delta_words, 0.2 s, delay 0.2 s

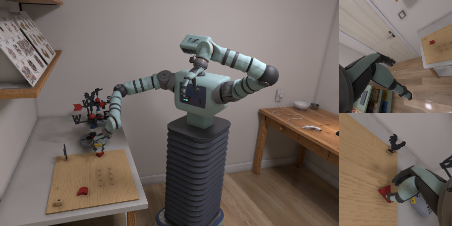R -391 756 1392, 0 100 0, -99 0 16, 31, tips 12 17 104, 18 61 105, 4 61 105. L 100 306 1114, 0 100 0, 63 0 78, 81, tips 13 10 103, 18 -89 104, 3 -90 105. Base. Camera 807, 1 34 94, 100 -4 0

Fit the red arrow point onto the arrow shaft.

R down 10 away 1 tipaway 0 open 12t500493500i500507500m500507500 L right 0 B500500500
